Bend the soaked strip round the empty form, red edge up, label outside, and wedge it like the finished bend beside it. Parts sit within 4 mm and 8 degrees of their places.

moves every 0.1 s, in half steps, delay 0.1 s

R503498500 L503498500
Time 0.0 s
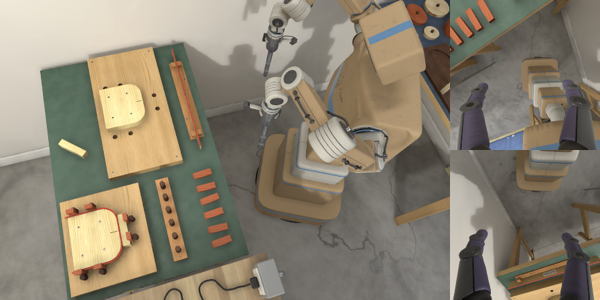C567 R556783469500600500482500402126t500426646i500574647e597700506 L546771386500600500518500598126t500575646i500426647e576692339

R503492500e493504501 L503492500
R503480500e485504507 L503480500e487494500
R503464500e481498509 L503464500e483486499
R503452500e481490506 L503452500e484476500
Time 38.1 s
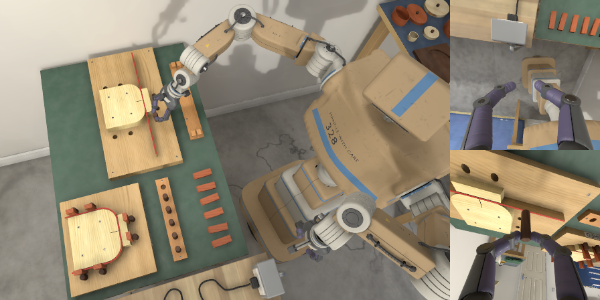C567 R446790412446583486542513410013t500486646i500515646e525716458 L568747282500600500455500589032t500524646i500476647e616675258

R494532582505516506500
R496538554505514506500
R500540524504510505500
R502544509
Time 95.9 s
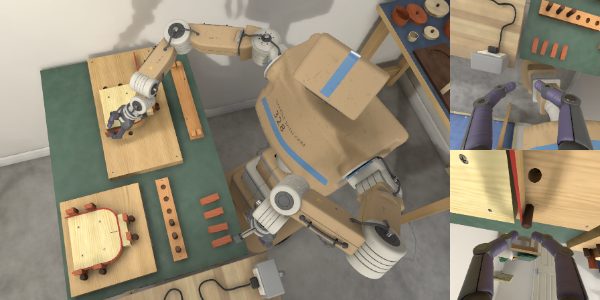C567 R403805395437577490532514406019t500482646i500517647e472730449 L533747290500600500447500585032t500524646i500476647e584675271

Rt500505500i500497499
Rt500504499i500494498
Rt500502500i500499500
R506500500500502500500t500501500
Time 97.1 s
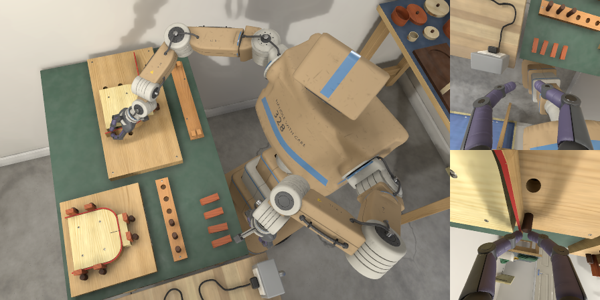C567 R403811396437577491530514406008t500488646i500512647e472733448 L533747290500600500447500585032t500524646i500476647e584675271

hold
hold
hold
R504482502502498499500t500489500i500510500
R507464496500494497500t500487500i500513500
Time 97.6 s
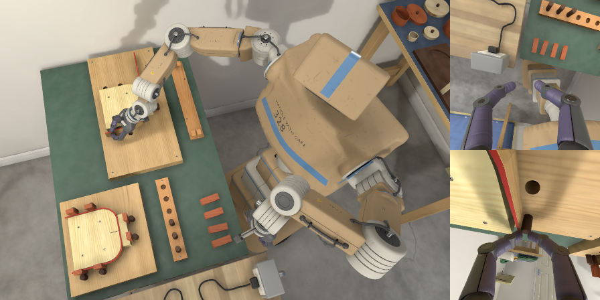C567 R403812396437577491530514406009t500487646i500512646e472733448 L533747290500600500447500585032t500524646i500476647e584675271

R517458477500488494500t500491500i500511500
R533460456503482492500t500498500i500504500e493474480
R552466432504476489500e491472465
R565472413504472489500i500499500
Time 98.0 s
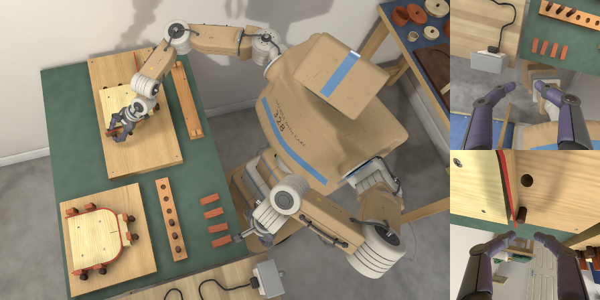C567 R407805391440579486539514409031t500476646i500523646e472730447 L533747290500600499447500585032t500524646i500476647e584675271

R572478403502470490500
R575484401502470490500
R574488399501470492500
R576490398499470490500
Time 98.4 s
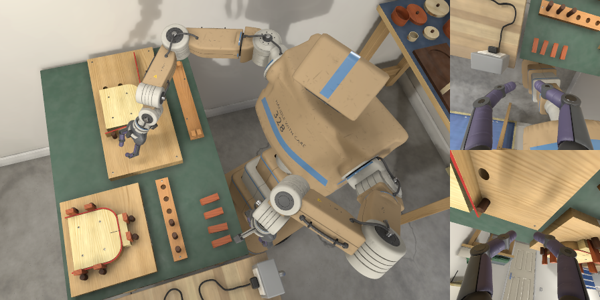C567 R421801371450584476558512420029t500477646i500523646e470726438 L533747290500600500447500585032t500524646i500476647e584675271

R575492401498470491500
R577492399498470494500e506498434
R574496402498470494500e509496434
R573496400496468495500
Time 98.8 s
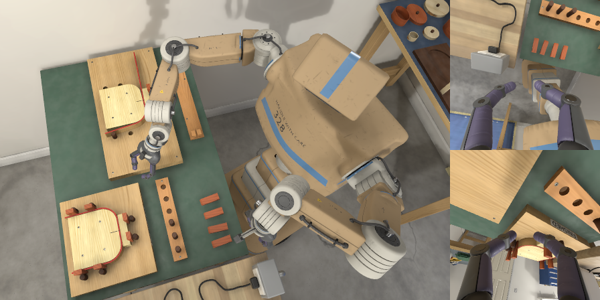C567 R437800349462586466575507434029t500477646i500522646e471726425 L533747290500600500447500585032t500524646i500476647e584675271

R572500403495468497500
R572502406492470497500
R569506412492470497500
R564510418492468497500
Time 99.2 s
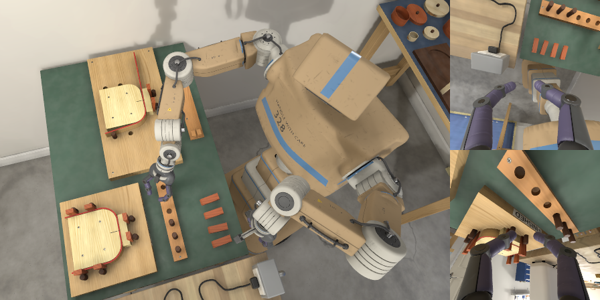C567 R455801324476585454590502456029t500477646i500522646e475728408 L533747290500600500447500585032t500524646i500476647e584675271

R549514437492474499500
R535518454493478501500
R522520476493484501500
R511518491494490500500
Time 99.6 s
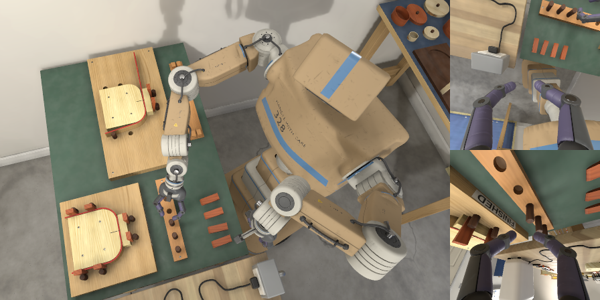C567 R465805311485583446597500474029t500477646i500522646e478732402 L533747289500600500447500585032t500524646i500476647e584675271

R504510499497496500500
hold
hold
hold
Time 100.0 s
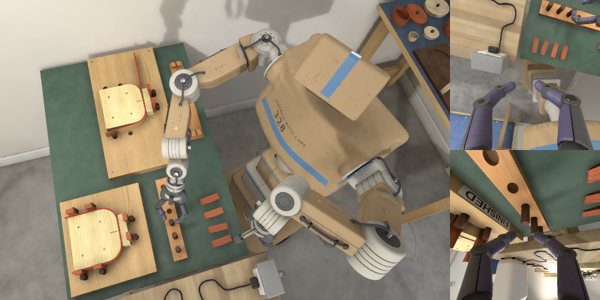C567 R465807310487582444597500477029t500477646i500522646e479734402 L533747289500600500447500585032t500524646i500476647e584675270

hold
R501498504
R500498506
hold
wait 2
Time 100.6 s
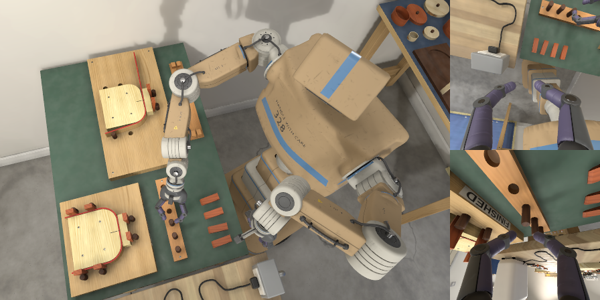C567 R465807310487582444597500477029t500477646i500522646e478734402 L533747290500600500447500585032t500524646i500476647e584675270

R501518502
R503538500498500501500
R503540500
R501528502
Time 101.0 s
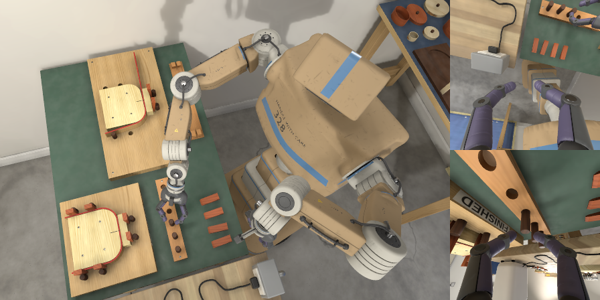C567 R465812310487582444597500477029t500477646i500522646e479736402 L533747289500600500447500585032t500524646i500476647e584675270

R503512503
hold
hold
Rt500505500i500496500
hold
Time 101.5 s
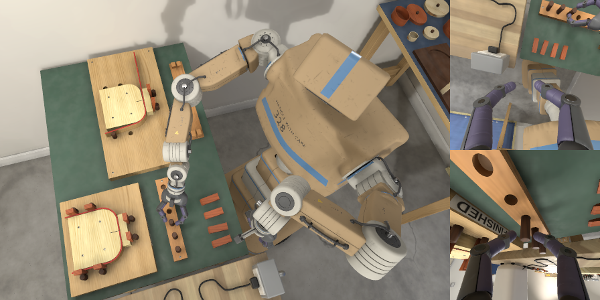C567 R465815310487582444597500477029t500477646i500522646e480739401 L533747290500600500447500585032t500524646i500476647e584675270

Rt500505500i500496500
Rt500505500i500496500
Rt500505500i500496500
Rt500505500i500496500
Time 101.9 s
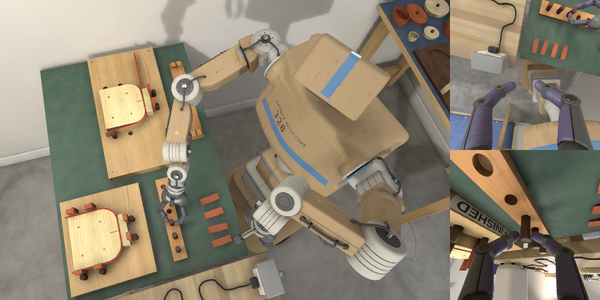C567 R465815310487582444597500477018t500483646i500518646e480739401 L533747290500600500447500585032t500524646i500476647e584675270

Rt500505498i500493498
Rt500513494i500479491
Rt500522488i500467482
Rt500523487i500465479
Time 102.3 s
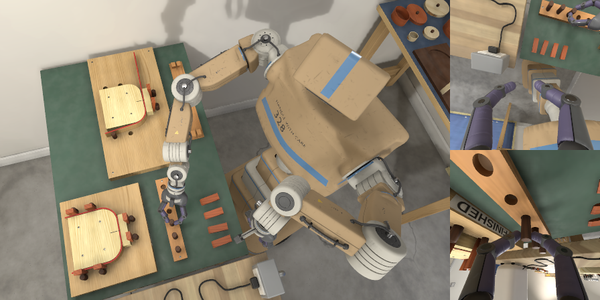C567 R465815310487582444597500477014t500486646i500517646e480739401 L533747290500600500447500585032t500524646i500476647e584675270

Rt500524487i500464479
Ri500464480
Rt500523488
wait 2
R501472502e496478495
R501446504
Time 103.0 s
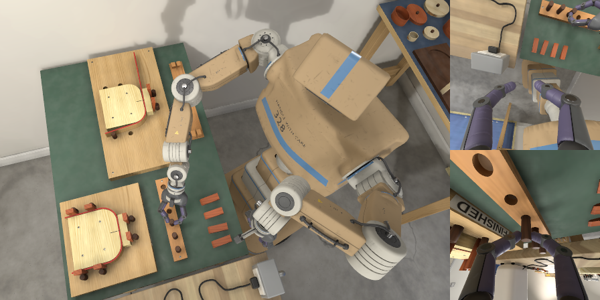C567 R465815310487582444597500477012t500487645i500516646e480739401 L533747290500600500447500585032t500524646i500476647e584675270

R499438517502504499500
R495438531505508496500
R487432556505512493500
R484426580506514492500
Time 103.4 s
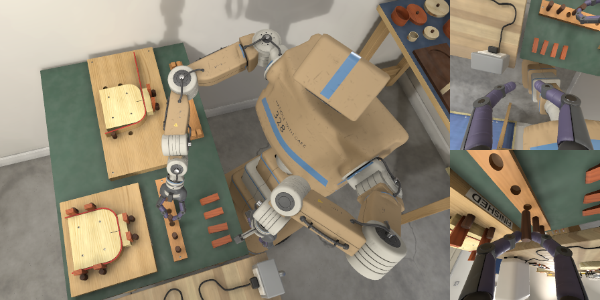C567 R464803313486583445596499474012t500487645i500516646e477731405 L533747289500600500447500585032t500524646i500476647e584675271

R480424599508518491500
R476432607508520491500
R475440612508522491500
R475450614509522489500
